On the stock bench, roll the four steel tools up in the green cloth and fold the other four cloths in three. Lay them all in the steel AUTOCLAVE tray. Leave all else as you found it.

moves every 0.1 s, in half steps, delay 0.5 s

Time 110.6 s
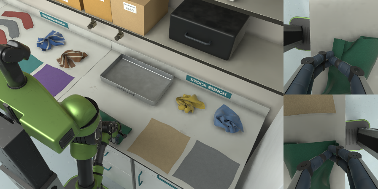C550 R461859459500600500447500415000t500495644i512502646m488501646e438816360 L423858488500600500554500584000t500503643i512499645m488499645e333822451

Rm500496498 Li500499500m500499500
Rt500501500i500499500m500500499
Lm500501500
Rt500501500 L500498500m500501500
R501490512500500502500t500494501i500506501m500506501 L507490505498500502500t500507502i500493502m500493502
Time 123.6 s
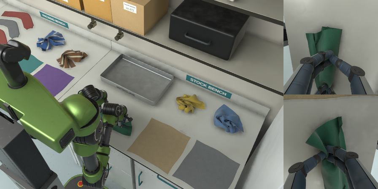C550 R467855483499600499447498415000t500483643i512496644m488496644e442823388 L438848505499600499554502584000t500506645i512497647m488496646e356823458

Rt500494501i500520502m500521503
Rt500488502i500524501m500525502
Rt500488502i500526501m500525501
Rm500519500
Ri500510500m500514500
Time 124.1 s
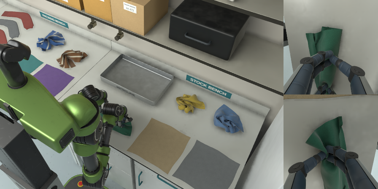C550 R467855483499600499447498415000t500483643i512496645m488496644e442823388 L438848505499600499554502584000t500506645i512497647m488496646e356823458

Rm500507500
Ri500502500m500503501
hold
hold
hold
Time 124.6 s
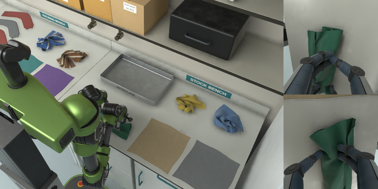C550 R467855483499600499447498415036t500472645i512525646m488525646e442823388 L438848505499600499554502584000t500506645i512497647m488496646e356823458

hold
R498500496m500499500
hold
hold
hold
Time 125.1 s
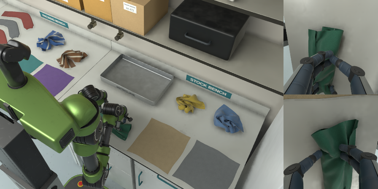C550 R467855483499600499447498415040t500471646i512528646m488529647e442823388 L438848505499600499554502584000t500506645i512497647m488496646e356823458

hold
R502482498 L503498494t500502500i500498500m500498500
R504466496 L505496487t500517502i500482502m500482502
R511450491500502500500 L508494481t500527502i500466501m500469502
R520444484500506500500 L512494479t500531501i500463500m500466501
R536448474502508498500 L516496476t500525499m500474499
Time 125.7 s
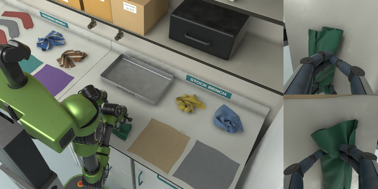C550 R467855483499600499447498415039t500471646i512528646m488528647e442823387 L438848505499600499554502584000t500506645i512497647m488496646e356823458

R547458467502508498500 L518498476
R556468462502508498500 L518500476
R558476462 L518502478
R555484464500506500500 L516504482
R547488469 L514506484t500501500
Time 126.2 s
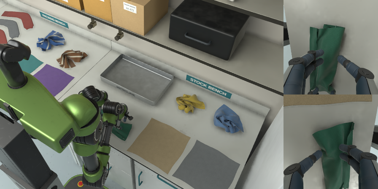C550 R469848482499600499446499416040t500471646i512528646m488528647e442823389 L440847503499600499554501584051t500534647i512465648m488466648e357823458

R530492477500504498500
R517496486 L505504493
hold
R500498498
hold
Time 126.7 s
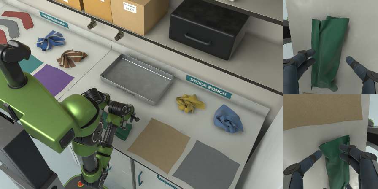C550 R479843475500600500442500418040t500471646i512528646m488528647e441823388 L443847499499600499554502584071t500544646i512456647m488456647e358823458

hold
hold
R490498499504500498500 L492498499504500498500t500496500i500504500m500504500
R480498500508498495500 L484498500508500495500t500490500i500510500m500505500
R466500501511498493500 L474498499515500490500t500495500i500505500
R454502505515498490500 L466500499521500488500t500495500i500505500m500505500
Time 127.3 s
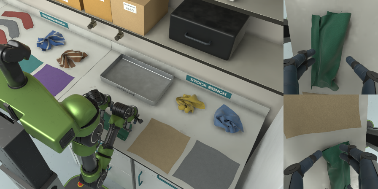C550 R483842473500600500441500419040t500471646i512528646m488528647e440823388 L445848498499600499554502584072t500545646i512456647m488456647e359823458

R446504506519496488500 L460500498524498483500t500497500i500503500m500505500
R442506506523496486500 L460502498528498481500t500499500i500501500m500501500
R442510504526496483500 L462502500530500481500t500495499i500504499m500503499
R442516504530496481500 L466504499532500481500t500499500i500501500m500502500
R446520504532494479500 L470504499532500481500t500496499i500504499m500504499
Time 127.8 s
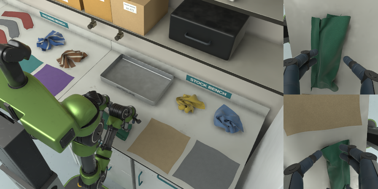C550 R480842473503600504441505419040t500471646i512528646m488528647e439823385 L442848498502600503554496584060t500538646i512463647m488461647e356823457

R452524501534492476500 L476506496530500481500t500501500i500499500m500501500
R464530500532492479500 L484510498528500483500i500499500
R476538496526494483500 L490516497523500486500i500499500
R486544497517496490500 L494524499515500490500
R492546499 L496530498
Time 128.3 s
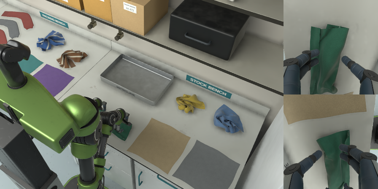C550 R470844475514597520445524420040t500471646i512528646m488528647e439820370 L435849499514596523551473582052t500535645i512466647m488465646e339823453

R496542498 L498528498
R498534500502498500500 L500524500
R500522498 L500516500
hold
hold
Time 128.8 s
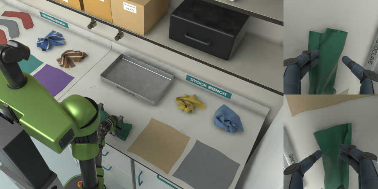C550 R464851475524590537452544424040t500471646i512528646m488528647e445814356 L433851499523590538547456576052t500535645i512466646m488466646e327821452

hold
hold
R498500500
R498502500 L500502500502502500500
R498502498 L500504498
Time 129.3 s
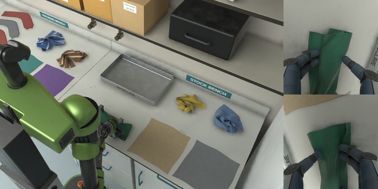C550 R464856475524589539453545424040t500471646i512528646m488528647e445814354 L433855499524589538547455576052t500535645i512466646m488466646e326820452

R496502496500502500500 L497504494
R495502492 L495502490
R493502491 L493500489
R493502489 L493502489
R493500489 L493502491
R493500489 L493502491
R493500491 L493502491
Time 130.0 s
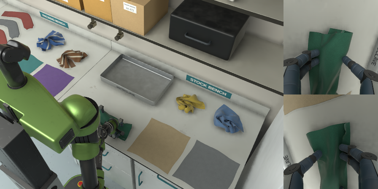C550 R464856475524589538452545425040t500471646i512528646m488528647e445814354 L433856498524589539548454575052t500535645i512466646m488466646e326820452

R493502491 L493502489
R493502489 L493502489m500499501
R493502489 L493502489i500498501m500498501
R493502489 L493502489
R493502489 L493504491i500497501m500497501
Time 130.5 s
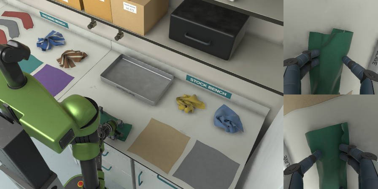C550 R462857473524589538452545425040t500471646i512528646m488528647e447812352 L431856496524589539548454575051t500535645i512467646m488467646e324820453

R493502489 L493506491m500496501
R493504491 L493506491
R493504491i500502501m500503501 L493506491i500495501m500495501
R495504492 L493506493m500494501
Ri500503501 Li500494501
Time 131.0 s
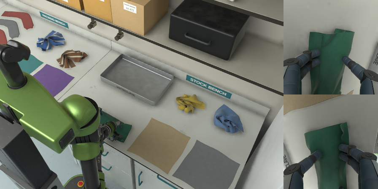C550 R461857471524589538452545425039t500471646i512527646m488527646e449812351 L430856494524589539548454575050t500535645i512468646m488468647e323819454

Ri500504501m500504501 Li500493501m500493501
Rm500505501 L498506498m500492501
Ri500505501 Li500492501
Rm500506501 Li500491501m500491501
Ri500506501 Lm500490500
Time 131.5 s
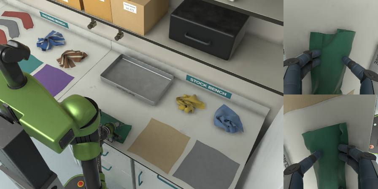C550 R460857469524589538452545425038t500471646i512526646m488526646e451811350 L429856493524589539548454575049t500535645i512469646m488469647e321819454

Rm500506501
Rm500506501 Li500490501m500490501
Ri500506502m500507501
Lm500491501
Ri500506502 Li500490501
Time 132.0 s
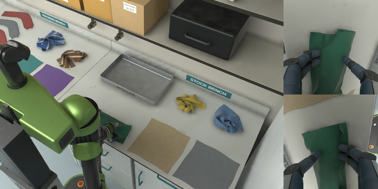C550 R460857469524589538452545425038t500471646i512526646m488526646e451811350 L429856492524589539548454575050t500535645i512468646m488468646e321819455

Lm500491501
R500504500i500507501 L498506500t500504500i500485500m500486501
R500496500496500502500 L500498500496500502500t500506500i500482500m500483501
R502488502492500505500 L500490502494500503500i500482500m500483501
R505474506487500507500 L503482506489500507500i500484500m500484500
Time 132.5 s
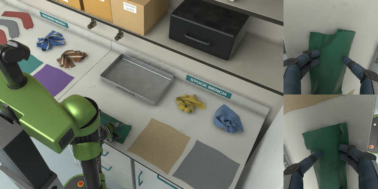C550 R460857469524589538452545425039t500471646i512527647m488528646e451811350 L429856492524589539548454575051t500535645i512467646m488466646e321819455

R511462509481500510500m500503501 L505474508483500510500
R521460510479500512500i500498500m500497500 L515470512477500514500i500494500m500494500
R533464509477500514500i500495499m500495499 L526470515474500517500i500506500m500505500
R541470506479502514500 L536478516472500517500i500511500m500510500
R547476505481502514500 L542482516474500517500i500511500m500510500
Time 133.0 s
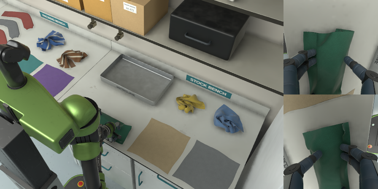C550 R460856469523590536451543424043t500471646i512531647m488532647e450811350 L429855492523590537548457576067t500540645i512456646m488457647e322819454

R551478505483502512500m500499500 L546488517474502517500
R551480503483502512500 L548490517474502517500m500503500
R551480503483504510500 L544500518474500517500m500502500
R551480503483504510500 L540508518475500515500
R551482503485506510500 L532522515479500514500
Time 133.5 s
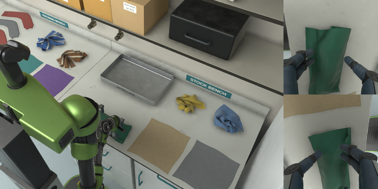C550 R465850470515596523447527419041t500471646i512529647m488529646e442815358 L433851495514597522551474582068t500541645i512455646m488455647e332822452

R550482501485508510500 L523532510483500512500
R548482501487508509500 L513540505489500507500
R546484499487508509500 L504540502
R540486498489506507500 L500536500
R532488499490506505500 L498530498
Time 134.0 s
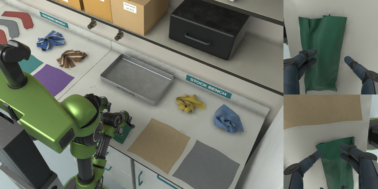C550 R476846471507599510444512418040t500471646i512528647m488528647e436820374 L442851498502600503554497584064t500541645i512460646m488460647e354823457

R520492498
hold
hold
hold
hold
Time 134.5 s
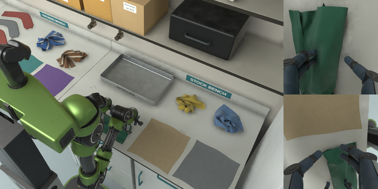C550 R485843471501600502440503420040t500471646i512528647m488528647e438822384 L444857499498600498554503584064t500541645i512459646m488459646e357823458

Lm500502500
hold
L498498498
Lm500502500
L498500498
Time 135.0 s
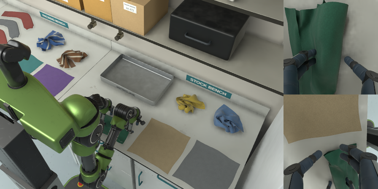C550 R487842471501600500438501421040t500471646i512528647m488528647e439823387 L444859499499600498554503584064t500541645i512460646m488459647e356823457

Lm500502500
L498502500
L498504500
hold
hold
Lm500502500
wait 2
Lt500495500i500505500m500506500
L498502498m500505500
Li500505500m500505500
Lt500495500i500505500m500505500
Lt500495500i500505500m500505500
L498500498i500505500m500505500
Lt500495500i500505500m500505500
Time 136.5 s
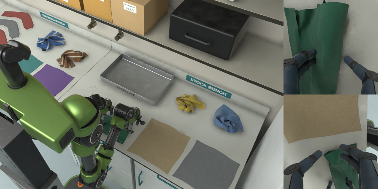C550 R487842471501600500438501421040t500471646i512528647m488528647e439823387 L444860499499600498554502584063t500540645i512460646m488460647e356823457

L498502498t500495500i500505500m500505500
Li500505500m500506500
L498502498t500500501
Lt500499500i500505500m500502499
Lt500499500i500506500m500501499
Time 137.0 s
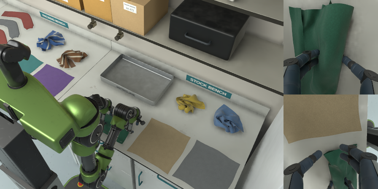C550 R487842471501600500438501421040t500471646i512528647m488528647e439823387 L444860499499600498554502584051t500535645i512467646m488465647e356823457

L498502500t500499500
Li500501500
Lt500488497i500510497m500509498
Lt500476493i500519495m500518496
L498500498t500468489i500525492m500525494
L498500498m500524494
Lt500469489i500526492
Lt500478492i500521494m500519495
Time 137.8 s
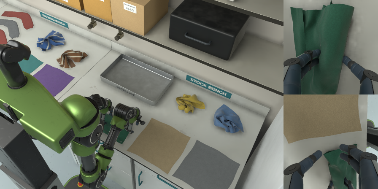C550 R487842471501600500438501421040t500471646i512528647m488528647e439823387 L444859498499600498554503584051t500535646i512469647m488466647e356823457

L498504498t500483494i500517495m500516496
Lt500491498i500511498m500510498
L498508500t500494499i500508499m500507499
L498506500t500497501i500505500m500504500
L498504500t500501502i500502501m500501501
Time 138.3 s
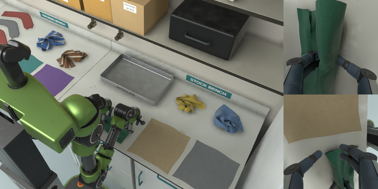C550 R487842471501600500438501421040t500471646i512528647m488528647e439823387 L444859499499600498554502584024t500520642i512479644m488477644e356823457

Lt500503503i500500502m500499502
L498504498
L498502498t500499500i500501501
Li500502500m500502499
Lt500497499i500503500m500503499
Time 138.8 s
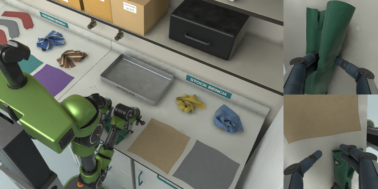C550 R486842471501600500438501421040t500471646i512528647m488528647e439823387 L444858499499600498554503584016t500516642i512485644m488482644e356823458

hold
Lm500502500
Lt500497499
Lt500496499i500503500m500503500
Lt500495499
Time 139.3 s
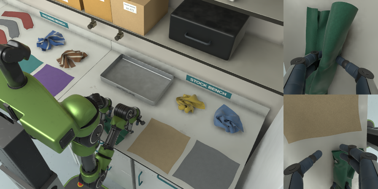C550 R487842471501600500438501421040t500471646i512528647m488528647e439823387 L444858499499600498554503584020t500520644i512484645m488481646e356823458

Lt500494498i500504499m500504499
Lt500493498i500506499m500505499
Lt500492497m500506498
Li500507498m500507498
Lt500491497i500508498m500507498
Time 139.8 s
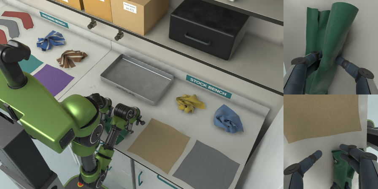C550 R487842471501600500438501421040t500471646i512528647m488528647e439823387 L444858499499600498554503584019t500519644i512485645m488482646e357823458

Lt500490497i500509497m500508498
hold
Lt500489496i500510496m500509497
Lt500488496i500511496m500510497
Li500512496
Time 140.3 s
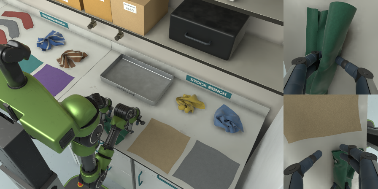C550 R487842471501600500438501421040t500471646i512528647m488528647e439823387 L444858499499600498554503584017t500518644i512485646m488482646e357823458

Lt500487495m500511496
Lt500486494i500513495m500512496
Lt500490497i500510497m500508498
Lt500495499i500506498m500504499
Lt500499501i500503500m500501501
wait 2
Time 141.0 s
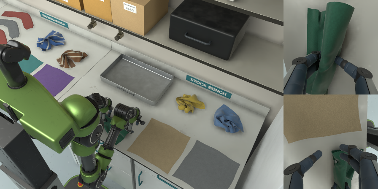C550 R487842471501600500438501421040t500471646i512528647m488528647e439823387 L444857499499600498554503584014t500516643i512486646m488484645e357823458

Li500504499
Lt500496499m500503499
hold
hold
hold
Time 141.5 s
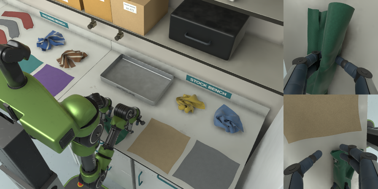C550 R487842471501600500438501421040t500471646i512528647m488528647e439823387 L444857499499600498554503584016t500518645i512486646m488483646e357823458

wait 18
L498500500
hold
hold
L498500498
L498498498
hold
hold
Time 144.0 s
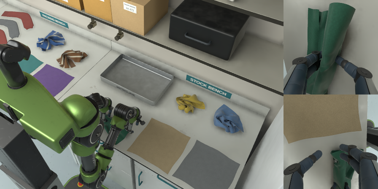C550 R487842471501600500438501421040t500471646i512528647m488528647e439823387 L444857499499600498554503584016t500518645i512486646m488484646e357823458

hold
hold
Lt500500499i500501500m500499500
Lt500510501i500488501m500489501
Lt500521501i500477501m500478501
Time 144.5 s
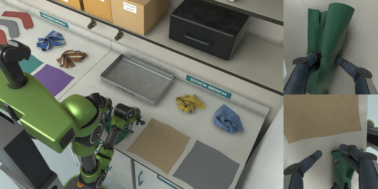C550 R487842471501600500438501421040t500471646i512528647m488528647e439823387 L444857499499600498554503584015t500518645i512486646m488484646e357823458

Lt500522501i500475501m500477501
Li500482500m500484500
Li500491499
hold
hold
L498502498
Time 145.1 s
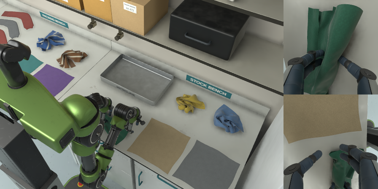C550 R487842471501600500438501421040t500471646i512528647m488528647e439823387 L444857499499600498554503584042t500531646i512472647m488471647e357823458

L498506498
L496508498
hold
L498502500
Lm500502500
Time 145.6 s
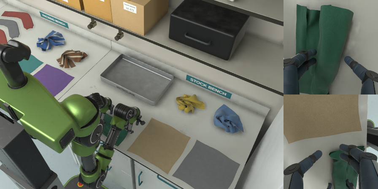C550 R487842471501600500438501421040t500471646i512528647m488528647e439823387 L444857499499600498554503584065t500541646i512459646m488459647e357823458

hold
L498498498
L498498498m500503500
hold
hold
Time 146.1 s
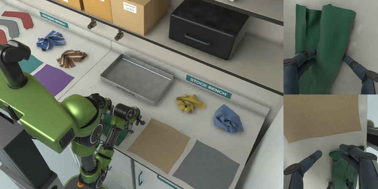C550 R487842471501600500438501421040t500471646i512528647m488528647e439823387 L444858499499600498554503584066t500541646i512459646m488458646e356823458

hold
L498484500
L498470500
L498454500
L494446503m500499500
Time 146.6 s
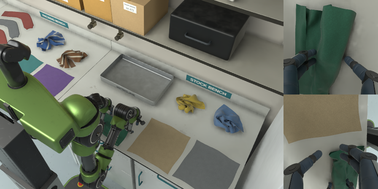C550 R487842471501600500438501421040t500471646i512528647m488528647e439823387 L444858498499600498554503584065t500541646i512459646m488459647e356823458

L485446508
L473450515
L462462522
L451476529
L445486532
L441490534
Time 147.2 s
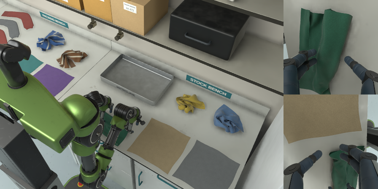C550 R487842471501600500438501421040t500471646i512528647m488528647e439823387 L444852499499600498554503584065t500541646i512459646m488460646e358823458

L441494534
L443494532
L449498529
L458498524
L471498515
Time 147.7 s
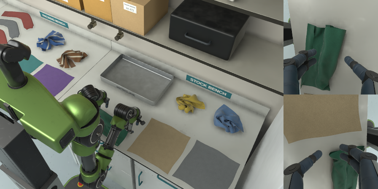C550 R487842471501600500438501421040t500471646i512528647m488528647e439823387 L437845503499600498554503584065t500541646i512459646m488459646e355823458

L485498508
hold
hold
hold
R490502501498500500500t500496500i500504500m500504500 L500504500
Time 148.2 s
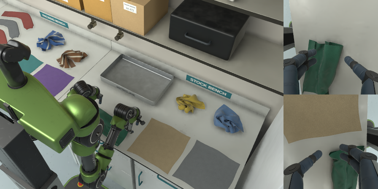C550 R487842471501600500438501421040t500471646i512528647m488528647e439823387 L426844510499600497554503584065t500541646i512459646m488459646e350824455

R480506504t500490500i500510500m500510500 L504510500500502500500
R471512509498500502500i500509500 L506518501500506500500
R465516510 L508522501500508500500
R463520512498500502500 L508526503502508500500
R461524510 L508528501502508500500
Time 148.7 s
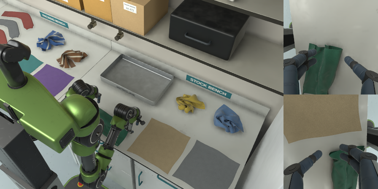C550 R487842471501600500438501421040t500471646i512528647m488528647e439823387 L424844511499600498554503584065t500541646i512459646m488459646e349823455

R463528510498500502500 L506530501500508498500
R467532507498502502500 L502532500500508498500
R473536507 L500532500
R480540504498500502500 L500532498
R486542501 L500530498
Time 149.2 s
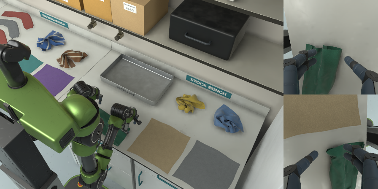C550 R481845473500600499438499421059t500461646i512537647m488538646e439823386 L426848512498600498557503582065t500541646i512459646m488459646e349823455

R490544501 L500530498
R492540499 L500526498
R494534499 L498522498
hold
R498510498
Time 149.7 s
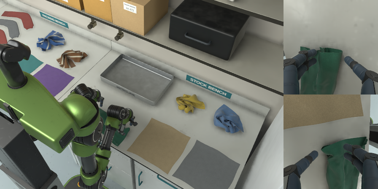C550 R475852475498600497438497422059t500461646i512538647m488538646e440823384 L427855512499600498560502580065t500541646i512459646m488459646e348823454

hold
hold
hold
R496500500502496498500t500504500i500496500m500496500 L506500495500496500500t500496500i500504500m500504500
R492500503502494498500t500505500i500495500m500495500 L511500493500494502500t500495500i500505500m500505500
